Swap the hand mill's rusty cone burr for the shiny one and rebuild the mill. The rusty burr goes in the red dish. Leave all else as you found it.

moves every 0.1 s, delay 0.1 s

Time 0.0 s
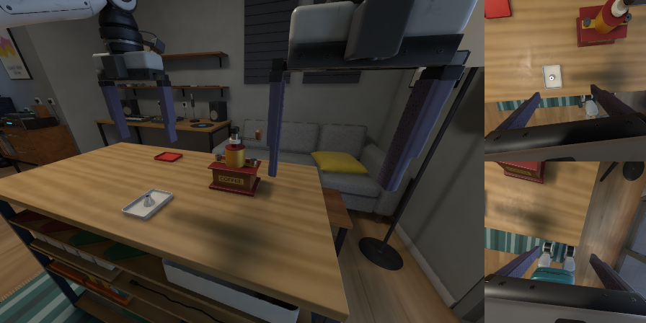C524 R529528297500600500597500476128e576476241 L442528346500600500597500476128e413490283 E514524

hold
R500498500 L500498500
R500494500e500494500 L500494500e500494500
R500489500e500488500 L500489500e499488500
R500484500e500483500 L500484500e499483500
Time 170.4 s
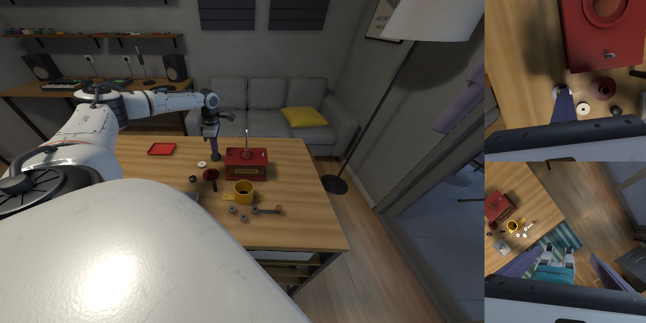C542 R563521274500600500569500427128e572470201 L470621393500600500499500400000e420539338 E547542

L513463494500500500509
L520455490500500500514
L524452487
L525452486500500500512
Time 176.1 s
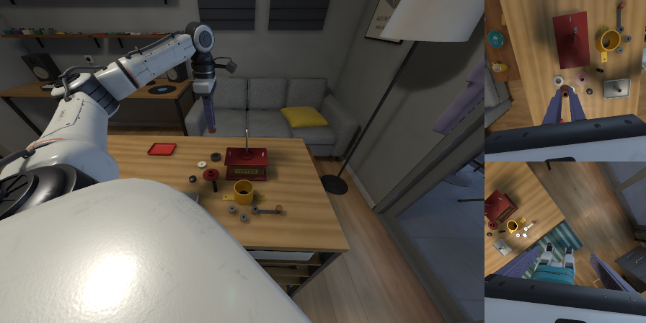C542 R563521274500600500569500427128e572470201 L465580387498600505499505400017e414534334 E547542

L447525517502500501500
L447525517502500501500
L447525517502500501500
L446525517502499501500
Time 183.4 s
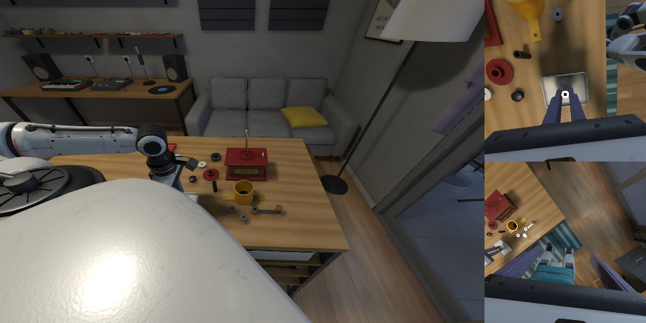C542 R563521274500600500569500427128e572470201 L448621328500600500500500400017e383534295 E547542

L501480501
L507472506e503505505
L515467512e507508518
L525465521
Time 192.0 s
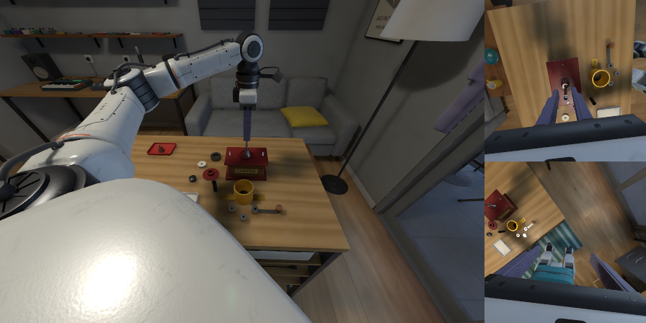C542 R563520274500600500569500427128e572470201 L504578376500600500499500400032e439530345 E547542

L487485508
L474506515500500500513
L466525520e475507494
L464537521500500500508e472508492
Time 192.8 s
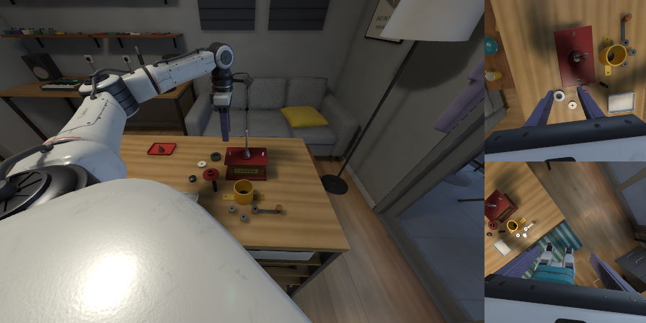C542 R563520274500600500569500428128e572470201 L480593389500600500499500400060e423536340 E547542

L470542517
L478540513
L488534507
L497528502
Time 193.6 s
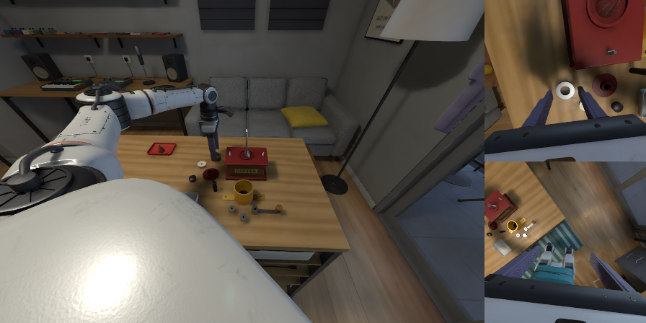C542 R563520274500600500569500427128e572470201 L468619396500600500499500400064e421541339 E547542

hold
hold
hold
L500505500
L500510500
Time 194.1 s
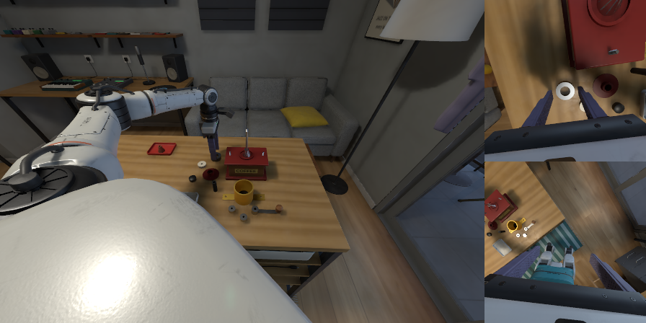C542 R563520274500600500569500427128e572470201 L468619396500600500499500400064e421541339 E547542

L500512500
L500511500
hold
hold
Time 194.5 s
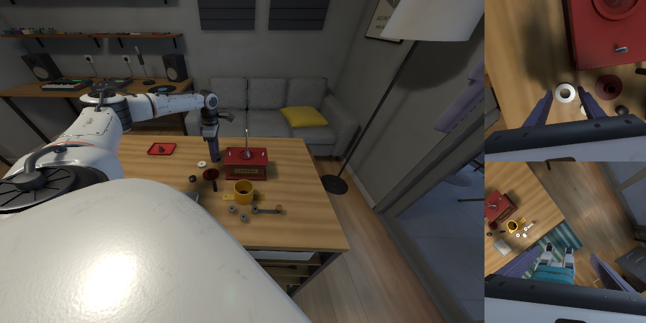C542 R563520274500600500569500427128e572470201 L468624396500600500499500400064e422542339 E547542

L500500500
L500500500500500500460
L500500500500500500460
L500500500500500500460
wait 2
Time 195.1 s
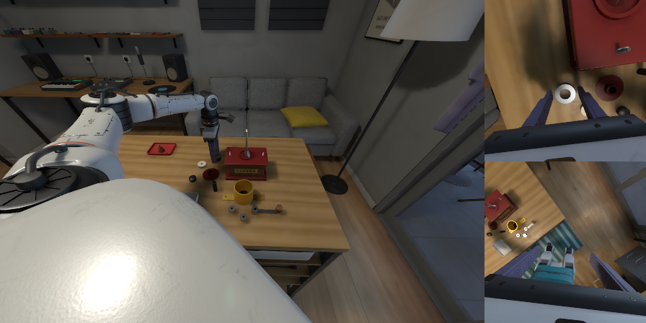C542 R563520274500600500569500427128e572470201 L468624396500600500499500400050e422542339 E547542

L500500500500500500460
L500500500500500500490
L500500500500500500490
L500500500500500500490
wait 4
L500490500
L500479500
L500469500
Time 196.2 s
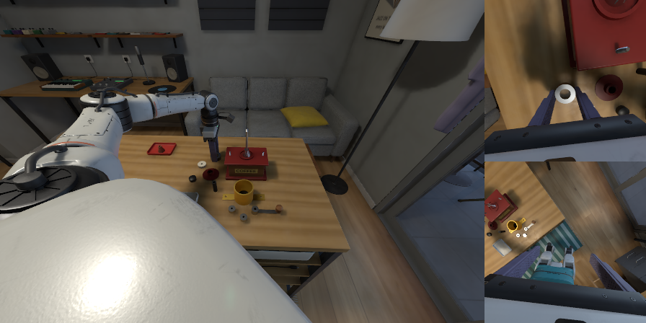C542 R563520274500600500569500427128e572470201 L468621396500600500499500400050e421541338 E547542

L501463499
L506460497
Re500500501 L511461494e502489501
L518459489
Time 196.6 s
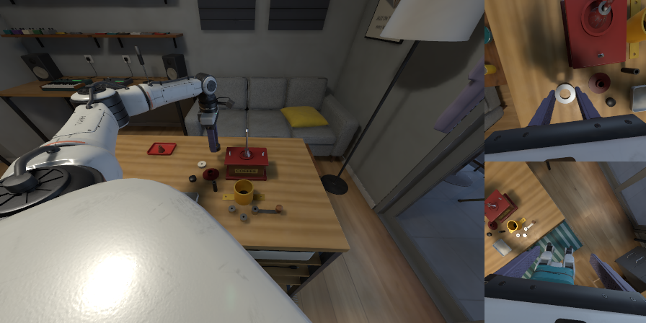C542 R563520274500600500569500427128e572470201 L470605395501600500499500400050e421538338 E547542

L525456485
L528456483
L529456483
L529457483
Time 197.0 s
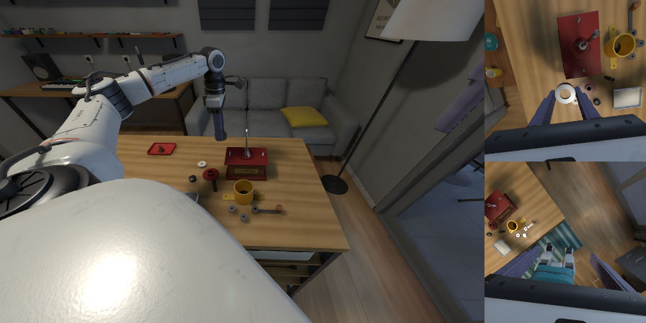C542 R563520274500600500569500427128e572470201 L481586389500600500499500400050e426534341 E547542

L529457483
L532460481
L534467480e526485506
L533487481e521490504
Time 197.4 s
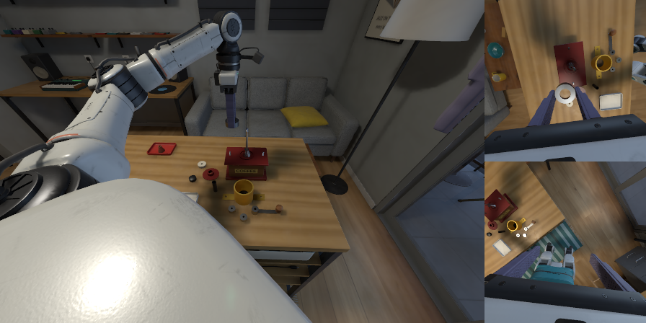C542 R563520274500600500569500427128e572469201 L495568381500600500499500400050e437528344 E547542

L528508484500500500500
L516526491
L505535497
L500539500
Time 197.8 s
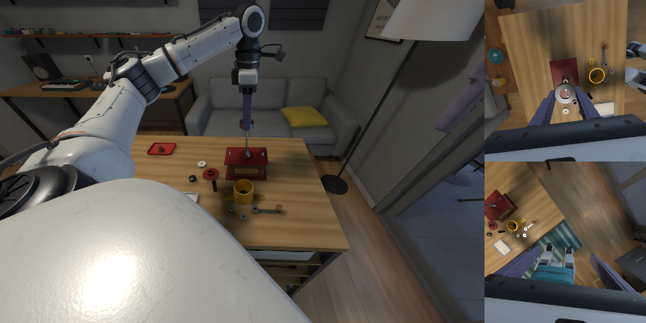C542 R563520274500600500569500427128e572470201 L504574375500600500499500400050e439530345 E547542

L499540500
L500539500
L500537500
L500531500
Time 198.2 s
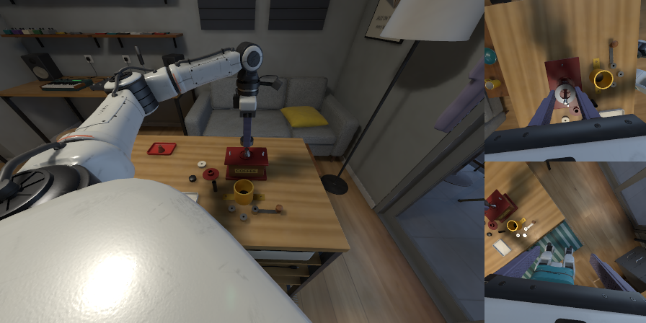C542 R563520274500600500569500427128e572470201 L504591375500600500499500400050e437536344 E547542

L500522500
L500511500e498501501
L500503500e499498500
Le499499500
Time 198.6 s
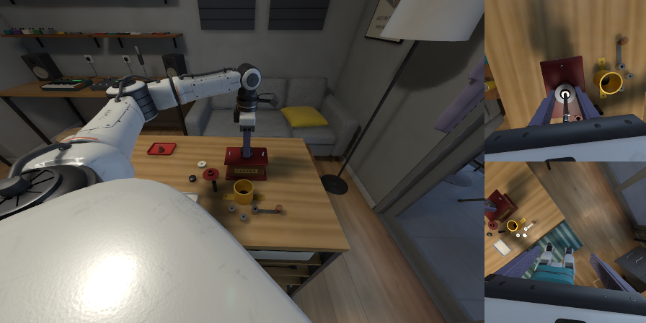C542 R563520274500600500569500428128e572469201 L504600375500600500499500400050e436538344 E547542

hold
hold
hold
L500500500
L500503500
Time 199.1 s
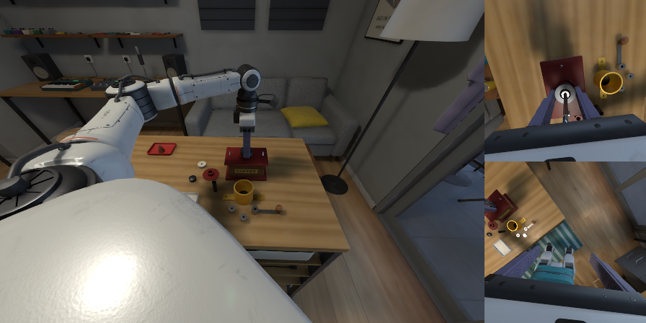C542 R563520274500600500569500427128e572470201 L504600376500600500499500400050e436538344 E547542

L500505499
L500505499
L500504500
hold
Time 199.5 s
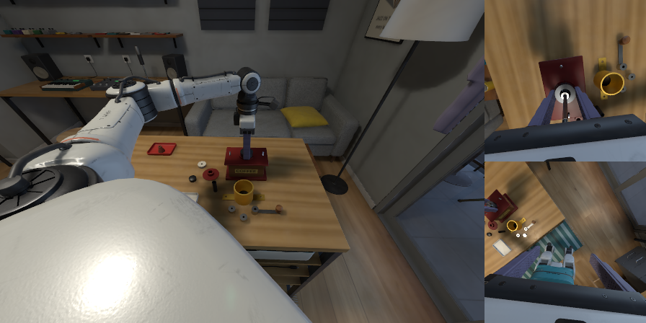C542 R563520274500600500569500427128e572470201 L504602375500600500499500400050e436538344 E547542

hold
hold
L500501500500500500515
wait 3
L500500500
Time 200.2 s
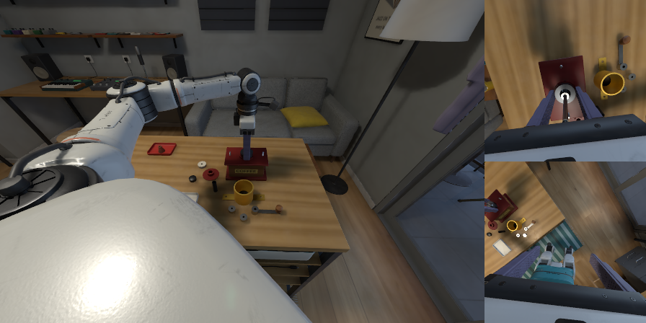C542 R563520274500600500569500427128e572470201 L504602375500600500499500400065e436538344 E547542

hold
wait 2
L500490500
L500479500
L500469500
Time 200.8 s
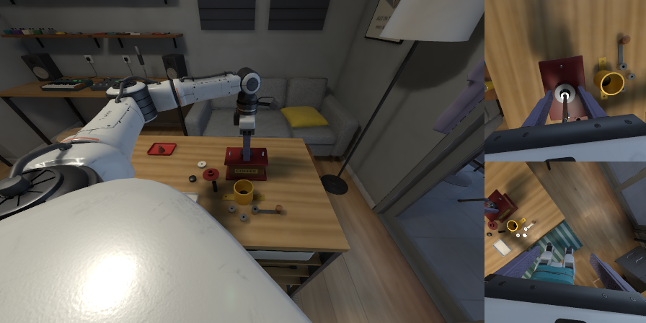C542 R563520274500600500569500427128e572470201 L504599375500600500499500400065e436537344 E547542

L500463500
L500460500e506487501
L500461500e507486501
L500461500e509484501
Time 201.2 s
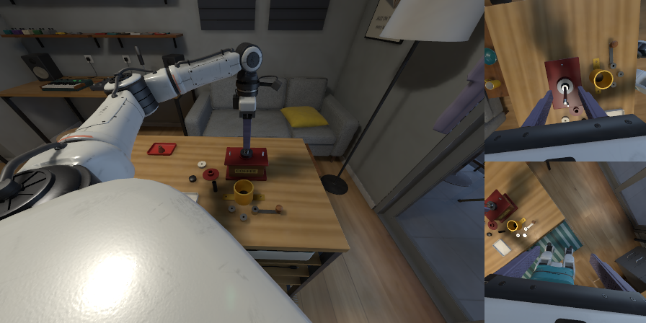C542 R563520274500600500569500427128e572470201 L504583375500600500499500400065e438532345 E547542

L499464498500500500494
L490481491
L481502483500499501487
L474522478
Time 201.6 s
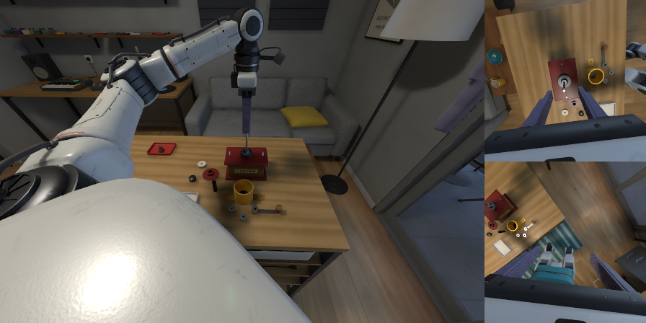C542 R563520274500600500569500428128e572470201 L501571373500600500499500400061e435529344 E547542

L472534476500500500493
L472538476
L472538475499500500493
L472539475
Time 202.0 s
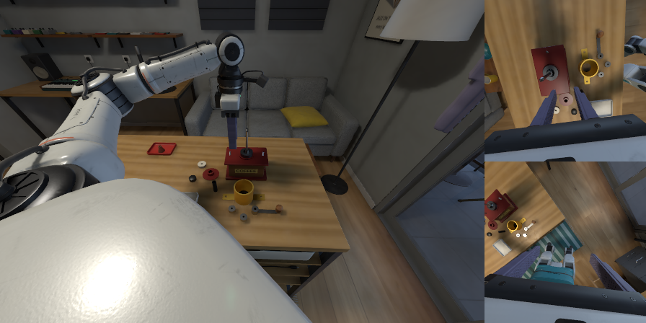C542 R563520274500600500569500427128e572470201 L489586362500600501499501400038e418535337 E547542

L472538475499500500493
L473537476
L476535478
L484530485
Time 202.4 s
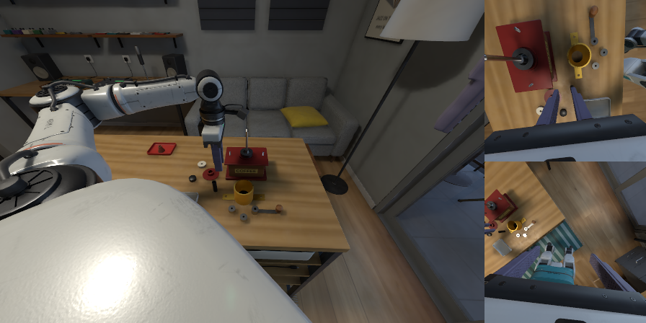C542 R563520274500600500569500427128e572470201 L478603351500600500499500400031e405537327 E547542

L492523493
L497513498
hold
L500500500
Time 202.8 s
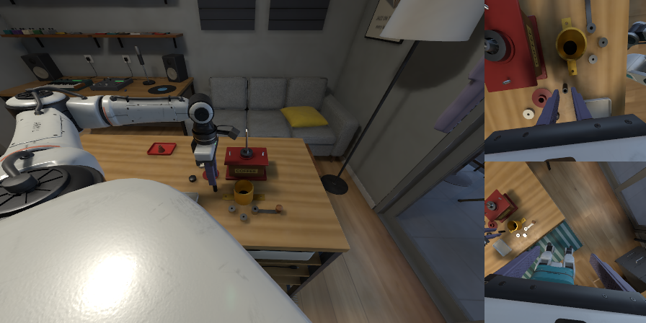C542 R563520274500600500569500427128e572470201 L474611348500600500499500400031e403537325 E547542

hold
hold
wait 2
L500510500
L500520500
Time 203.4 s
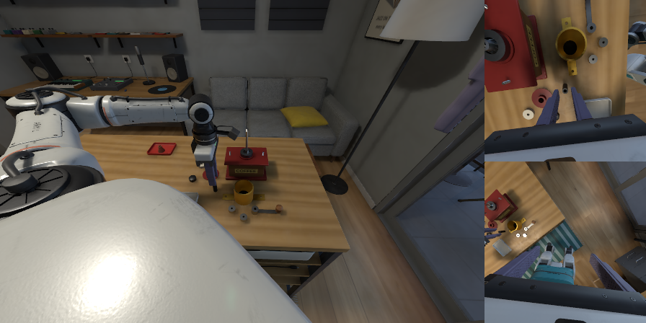C542 R563520274500600500569500427128e572470201 L474612348500600500499500400031e403538326 E547542

L501523500
L501519500
L500511500
hold
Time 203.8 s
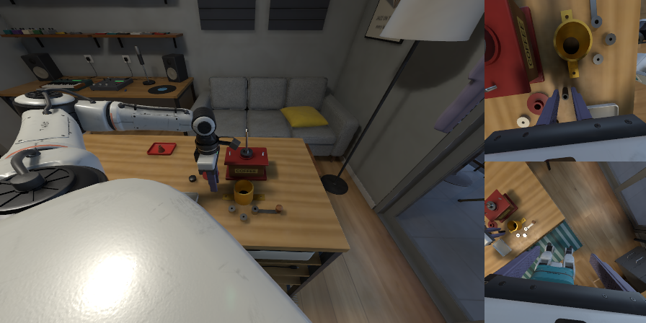C542 R563520274500600500569500427128e572470201 L474620348500600500499500400031e404538327 E547542

hold
L500500500500500500469
hold
hold
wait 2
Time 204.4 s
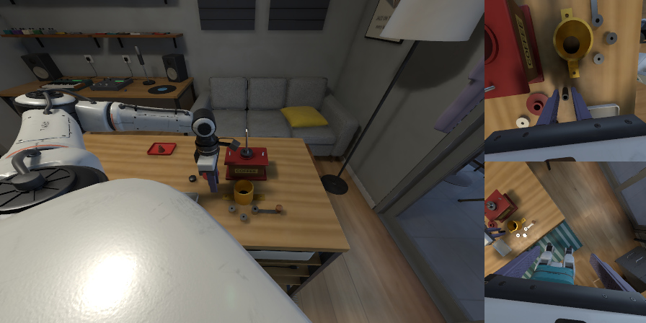C542 R563520274500600500569500427128e572470201 L474621348500600500499500400018e404538327 E547542

hold
hold
hold
L500490500
L500479500
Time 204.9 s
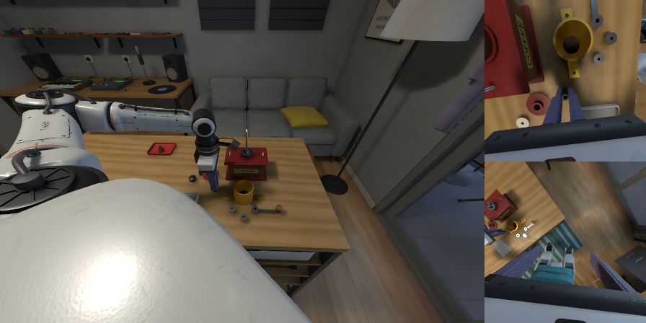C542 R563520274500600500569500427128e572470201 L474619348500600500499500400015e404538326 E547542

L500470500
L501464501
L507459506
L514457513
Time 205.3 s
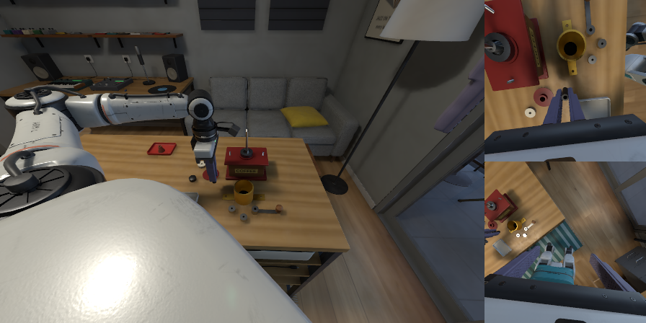C542 R563520274500600500569500427128e572470201 L476603349500600500499500400015e404537327 E547542

L523456521
Re500500499 L531456527e536493526
L534456529
L534455530
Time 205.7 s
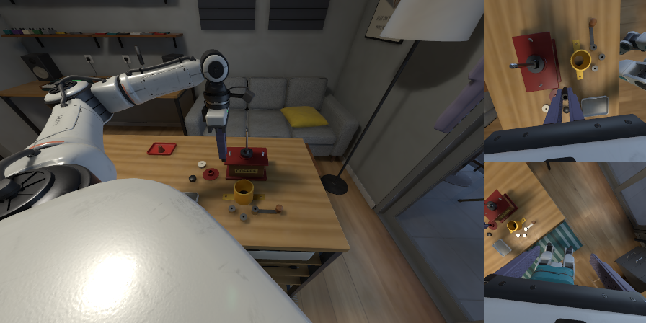C542 R563520274500600500569500427128e572470201 L488584360500600499499499400014e419534337 E547542

L533456529
L533457529
L528470526
L522485520e528487505
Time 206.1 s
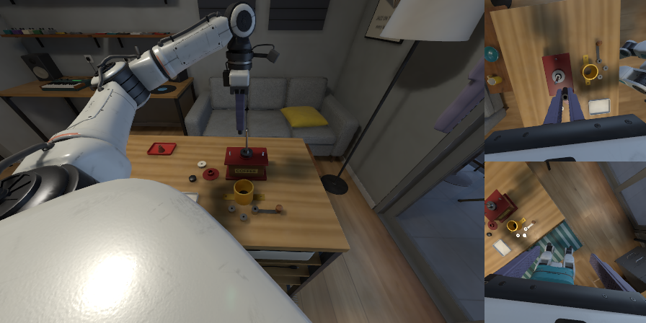C542 R563520274500600500569500427128e572469201 L501566372500600499499499400014e438528344 E547542

L512498512e512490501
L504504504e500495499
hold
L499501500
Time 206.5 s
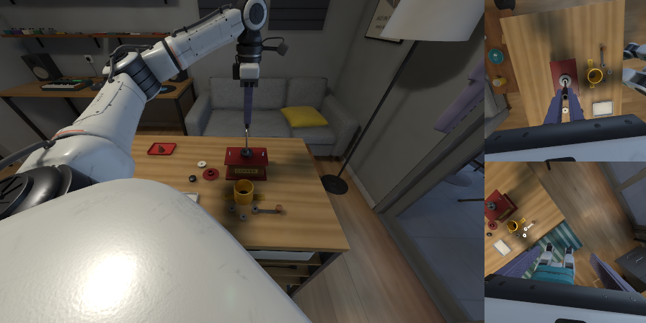C542 R563520274500600500569500427128e572470201 L505566375500600500499500400014e441525345 E547542

hold
L500501500
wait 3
L500501500
L500504500
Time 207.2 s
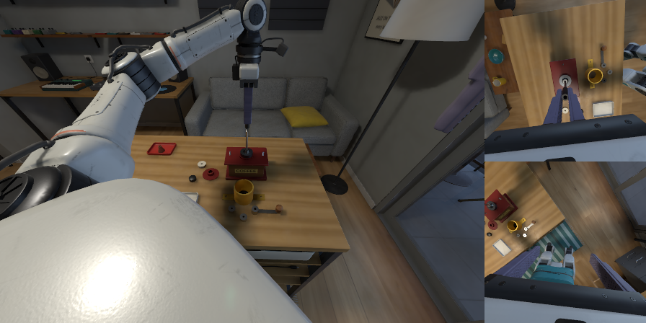C542 R563520274500600500569500427128e572470201 L504567375500600500499500400014e441525345 E547542

L500506500
L500506500
L500505500
L500505500
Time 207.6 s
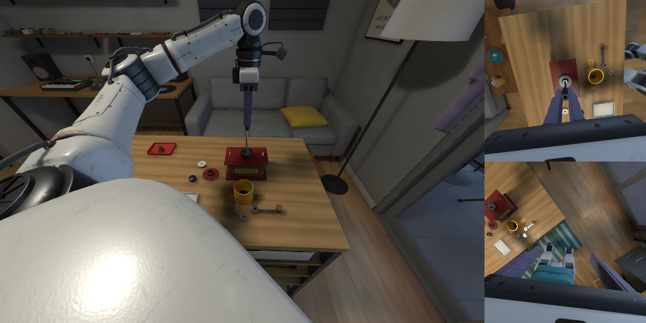C542 R563520274500600500569500427128e572470201 L504569375500600500499500400014e441526345 E547542

L500506500
L500506500
L500504500
hold
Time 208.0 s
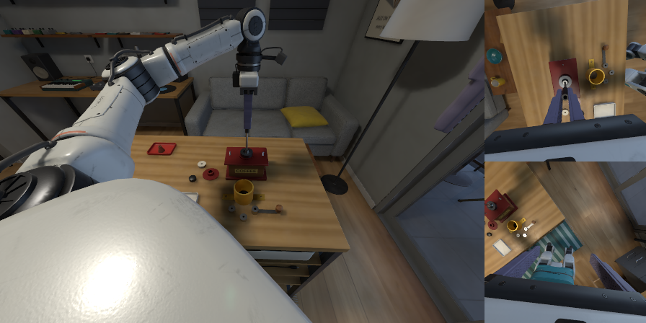C542 R563520274500600500569500427128e572470201 L504571375500600500499500400014e440527345 E547542

L500500500
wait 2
L500508500
L500517500
L500523500
